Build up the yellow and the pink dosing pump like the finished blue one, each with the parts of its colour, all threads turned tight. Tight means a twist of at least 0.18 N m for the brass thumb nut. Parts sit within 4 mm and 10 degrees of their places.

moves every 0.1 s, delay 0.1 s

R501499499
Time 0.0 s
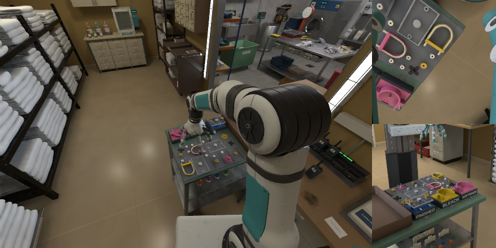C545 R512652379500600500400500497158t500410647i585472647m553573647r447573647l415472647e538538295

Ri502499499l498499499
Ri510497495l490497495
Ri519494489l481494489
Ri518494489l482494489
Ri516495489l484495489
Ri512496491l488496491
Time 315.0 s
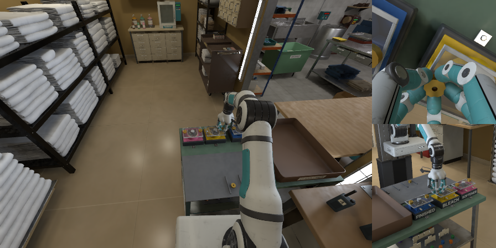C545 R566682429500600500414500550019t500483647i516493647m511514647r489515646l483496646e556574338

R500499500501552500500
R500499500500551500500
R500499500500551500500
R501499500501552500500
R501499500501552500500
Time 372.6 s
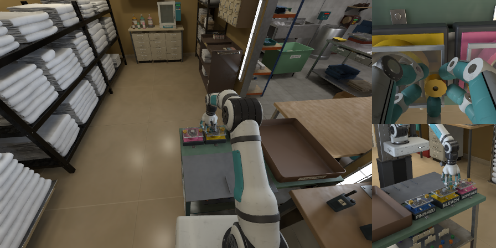C545 R539682427500600500428500570031t500476646i522493646m514519647r486519647l477493646e544571336

R501499498500448500500
R501499499500448500500
R501499499500449500500
R501499499500449500500
R501499499500448501500
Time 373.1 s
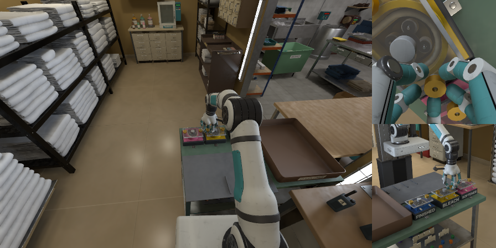C545 R539682427500600500405500469031t500476646i522493646m513519646r486519647l477493646e544571336

R501499499500448501500
R501499499500449500500r501500500
R500499498500453500500t500503500i498501500m499498500r503499500l502501500
R500499499500463500500t500505500i496501500m498496500r503496500l504501500
R501499499501481500500i496501500m497496500r503496500
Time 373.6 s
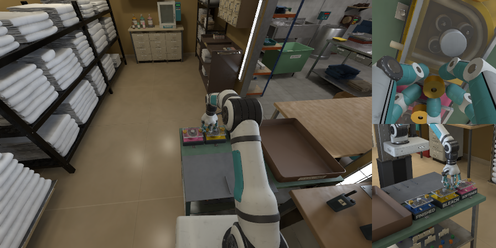C545 R539682427500600499468499405028t500478646i521493646m513518647r487518647l478493646e544571337

R501499499501505500500t500505500i496501500m497496500r503496500l504501500
R501499499500527500500t500505500i495501500m497496500r500500499l504501500
R501499499500542500500t500501499i497501499m498498499r502497498l502501499
R501499499500548500500t500506496i490504494m493491494r507489494l510503494
R501499499500550500500t500512493i483506489m488485488r512483489l518505489
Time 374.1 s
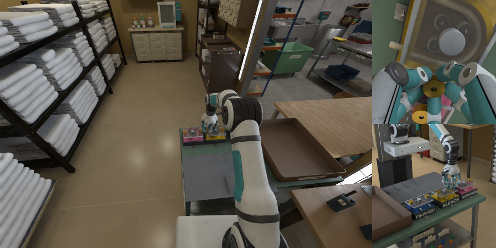C545 R539682427500600500436500423021t500482647i517494647m511515647r488516647l481495647e544571336

R501499500500551500500t500514492i481507487m486483486r513482487l521505487
R501498500500551500500m486484487l520505488
R502498500500551500500r512483488
R502498500501551500500
R502498500501550500500l519504488
